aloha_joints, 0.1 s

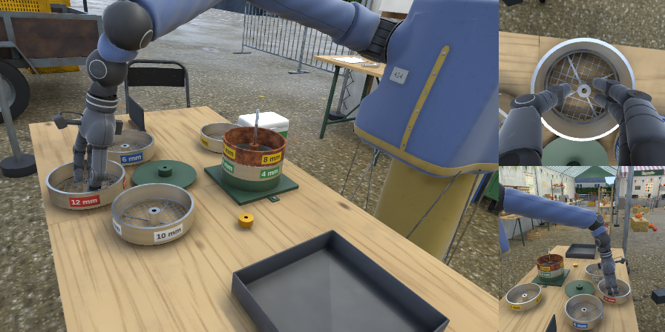R joints 108 12 -126 64 -60 17 -132, 1047 -103 35, 24 -3 -97, 13 -99 6, 39, tips 0 -30 177, 15 28 178, -15 33 179. Torso joints 509. Camera 1049 622 445, -45 -76 -46, -88 46 9
[1.878, 0.209, -2.200, 1.122, -1.049, 0.288, -2.307, 0.25, 0.000, -0.030, 0.177, 0.015, 0.028, 0.178, -0.015, 0.033, 0.179, 0.509]

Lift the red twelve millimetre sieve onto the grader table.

[1.916, 0.212, -2.192, 1.131, -1.077, 0.311, -2.312, 0.25, 0.000, -0.030, 0.177, 0.015, 0.028, 0.178, -0.015, 0.030, 0.179, 0.509]
